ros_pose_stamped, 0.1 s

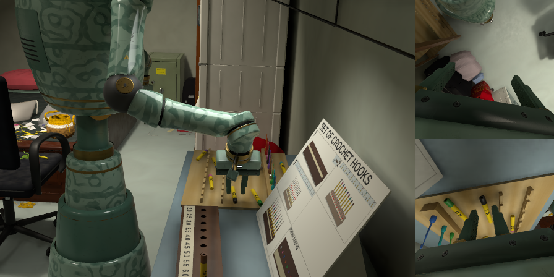R 188 -472 47, 24 30 -92, -79 61 0, 27. L 300 211 83, 0 0 -100, 0 100 0, 110. Base. Camera -597 -1326 566, 59 74 -31, 78 -62 2
right_pose: {position: {x: 0.1882, y: -0.4718, z: 0.0470}, orientation: {x: -0.431, y: 0.881, z: 0.083, w: 0.175}}
right_gripper: {position: 0.0273}
left_pose: {position: {x: 0.3000, y: 0.2106, z: 0.0830}, orientation: {x: 0.000, y: -1.000, z: 0.000, w: 0.001}}
left_gripper: {position: 0.1100}
base: {forward: 0.0000, left: 0.0000, turn_left: 0.000}

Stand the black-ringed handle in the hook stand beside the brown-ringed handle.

right_pose: {position: {x: 0.1885, y: -0.4707, z: 0.0304}, orientation: {x: -0.441, y: 0.876, z: 0.086, w: 0.174}}
right_gripper: {position: 0.0238}
left_pose: {position: {x: 0.3000, y: 0.2105, z: 0.0830}, orientation: {x: 0.000, y: -1.000, z: 0.000, w: 0.001}}
base: {forward: 0.0000, left: 0.0001, turn_left: 0.000}
